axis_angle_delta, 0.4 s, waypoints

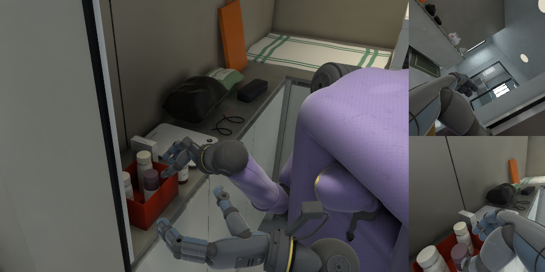R 436 -325 132, 71 -28 -65, -37 -93 0, 44, tips 17 11 106, 26 70 106, 7 70 106. L 465 -7 285, 39 -90 17, -92 -38 11, 83, tips 17 11 104, 26 -92 107, 7 -92 107. Camera 576 372 666, -26 -80 -54, -95 31 1

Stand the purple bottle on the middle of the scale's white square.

right position: 3.6 -1.2 -3.4; rotation: -0.02 0.03 -1.00 2.0; gripper: 4.4; thumb: 0.0 0.0 0.0; index: 0.0 -0.1 0.1; middle: 0.0 0.0 0.1
left position: 0.0 0.0 0.0
